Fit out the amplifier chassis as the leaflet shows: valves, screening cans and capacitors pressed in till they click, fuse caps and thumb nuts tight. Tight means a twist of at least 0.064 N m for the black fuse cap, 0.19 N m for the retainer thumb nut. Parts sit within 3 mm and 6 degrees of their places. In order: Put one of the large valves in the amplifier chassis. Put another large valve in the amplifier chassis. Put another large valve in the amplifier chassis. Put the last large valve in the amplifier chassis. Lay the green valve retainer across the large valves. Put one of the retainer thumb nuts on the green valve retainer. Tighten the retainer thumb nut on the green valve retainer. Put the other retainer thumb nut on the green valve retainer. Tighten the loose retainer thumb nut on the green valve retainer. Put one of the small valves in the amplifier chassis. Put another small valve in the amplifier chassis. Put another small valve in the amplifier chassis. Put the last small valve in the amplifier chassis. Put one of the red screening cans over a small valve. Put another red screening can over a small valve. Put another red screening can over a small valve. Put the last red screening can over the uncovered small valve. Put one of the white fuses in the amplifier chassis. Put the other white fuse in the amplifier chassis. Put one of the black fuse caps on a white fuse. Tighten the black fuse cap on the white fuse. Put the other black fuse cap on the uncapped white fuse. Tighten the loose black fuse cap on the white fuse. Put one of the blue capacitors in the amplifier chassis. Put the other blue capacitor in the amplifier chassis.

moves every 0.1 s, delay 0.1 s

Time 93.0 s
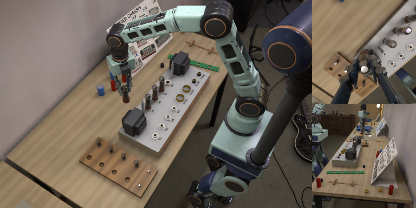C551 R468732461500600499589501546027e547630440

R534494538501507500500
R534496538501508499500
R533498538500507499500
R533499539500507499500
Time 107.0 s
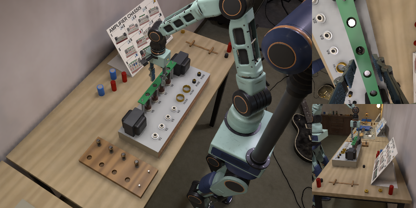C551 R502753492499600500414499551045e565628461

R500493500
R500486500
R500481500
R500480499
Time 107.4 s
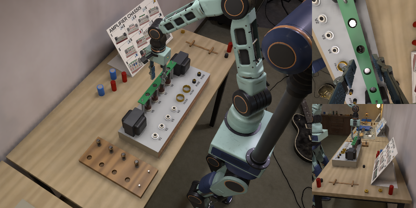C551 R502749492499600501414499551045e566627459

R500484499
R500488500
hold
hold
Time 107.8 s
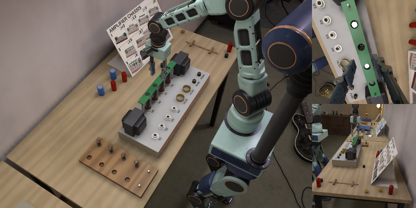C551 R502742492499600501414499551045e569625456

hold
hold
B500497500
B501493500
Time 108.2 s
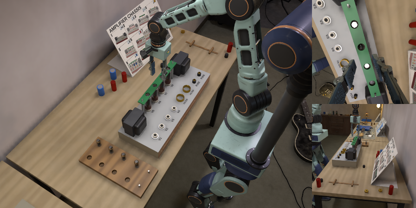C551 R502742492499600501414499551045e569625456

B501489500
B502485499
B503482499
B503479500
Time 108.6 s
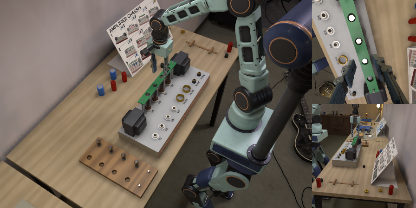C551 R504742497499600501414499552045e571625460

B503476500
B504473499
B504471499
B504468500
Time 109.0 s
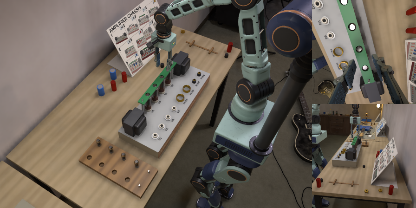C551 R509742508499600501414499552045e575625470

B505466500
B505465499
B505464499
B505463499
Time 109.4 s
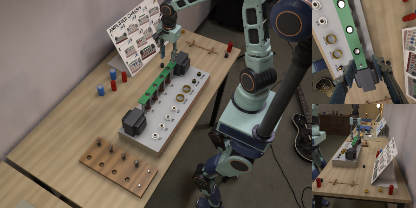C551 R514742520499600501414499552045e580625484

B506462499
B506462499
B505463500
B505463500
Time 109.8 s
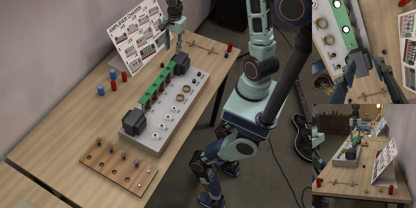C551 R521742538499600501415499552045e587625499

B505463499
B505464499
B505466499
B505468499
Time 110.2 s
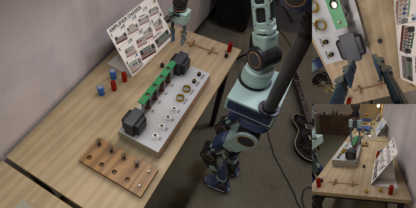C551 R528742553499600501415499552045e593625514

B504470499
B504473500
B503476500
B503478500
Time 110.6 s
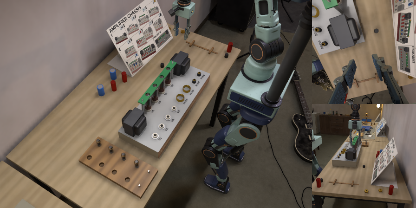C551 R533742565499600500415499552045e599625527

B503481500
B502485500
B502488499
R500499499 B501492499
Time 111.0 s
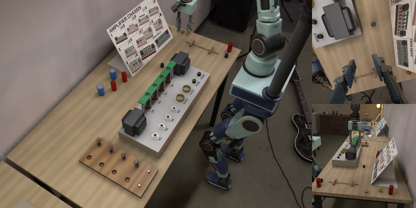C551 R536742572499600500415499552045e602625535

B501496500
hold
hold
hold
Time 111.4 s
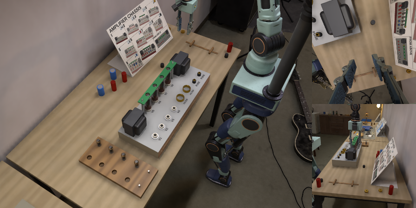C551 R536742574499600501415499552045e603625537

hold
R501503511500504501495
R502506523499508502500
R504510535498512503500
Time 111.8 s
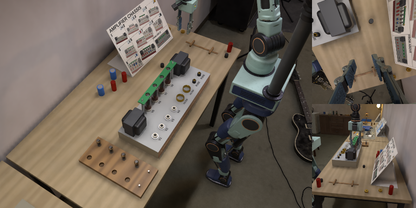C551 R537742576499600501416499554044e603626538

R504512543498516503500
R505513548498518503500
R505513549498517504500
R505513550498518504500
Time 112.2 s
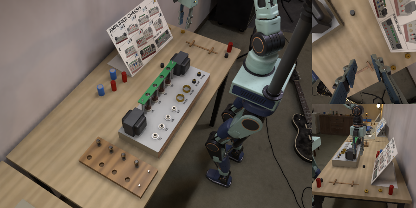C551 R539748596494600498433498574040e601631548

R505513549498518504500
R504513549497518504500
R503515549497517503500
R496521546498513502500
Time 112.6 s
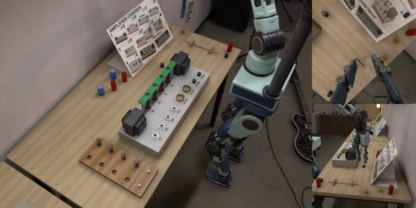C551 R541754618488599495456499590040e600640562

R487528540499509502500
R477534533500505501500
R472537527
R469538525
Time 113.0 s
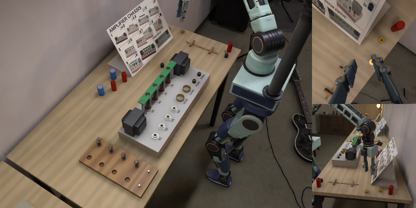C551 R534767635486599493467501594040e594656576

R470537525
R474534521
R478529516
R484522511
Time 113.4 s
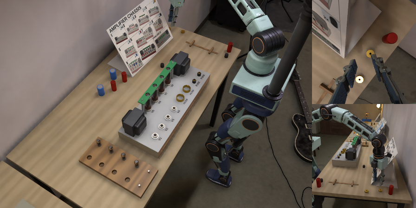C551 R523783645486599494467501594040e584679583

R490515507
R495508504501500501500
hold
hold
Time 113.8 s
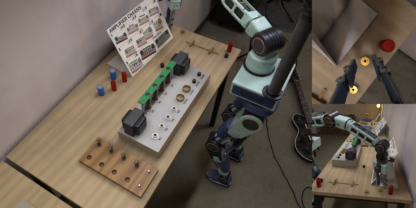C551 R520789648485599494467501594040e580691585

hold
hold
hold
R501509501500500500508
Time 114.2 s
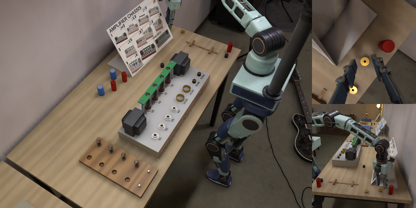C551 R519789648485599495467500594040e580691585

R503517502
R502519501
R501513500
R500506500
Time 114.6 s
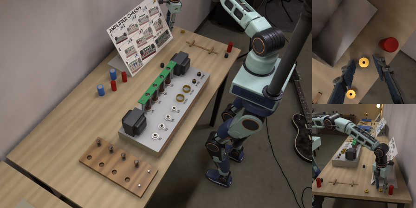C551 R520795648485599494467500594048e580695585

hold
hold
hold
R500500500500500500465
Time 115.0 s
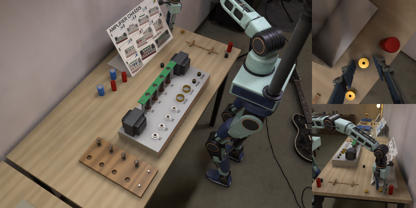C551 R520796648485599495467500594048e580696586

hold
hold
hold
hold
